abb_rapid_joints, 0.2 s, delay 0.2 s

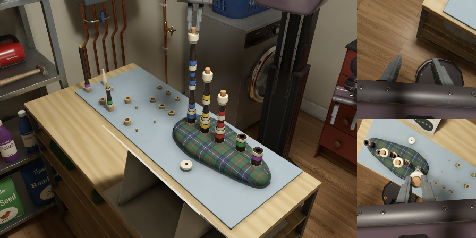R joints 128 40 -113 112 -69 14 140, 502 -126 455, 28 11 -95, 38 -92 0, 16. L joints 63 98 -126 131 -8 -38 100, 260 352 141, 34 6 -94, 18 -98 0, 56. Torso joints 929. Base. Camera 1388 502 903, -63 -49 -60, -61 79 0
T_ROB_R: MoveAbsJ [127.8,39.8,-113.5,112.4,-68.8,13.7,140.5], vmax, fine, tool0;
T_ROB_R: g_MoveTo 16.2;
T_ROB_L: MoveAbsJ [62.5,97.9,-125.7,130.6,-8.4,-37.9,99.7], vmax, fine, tool0;
T_ROB_L: g_MoveTo 56.0;
Set_torso [928.8];
Set_base [0.0,0.0,0.0];

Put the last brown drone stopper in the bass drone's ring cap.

T_ROB_R: MoveAbsJ [127.3,39.9,-113.6,112.5,-68.6,13.2,140.4], vmax, fine, tool0;
T_ROB_R: g_MoveTo 56.2;
T_ROB_L: MoveAbsJ [62.5,97.8,-125.7,130.6,-8.6,-37.9,99.8], vmax, fine, tool0;
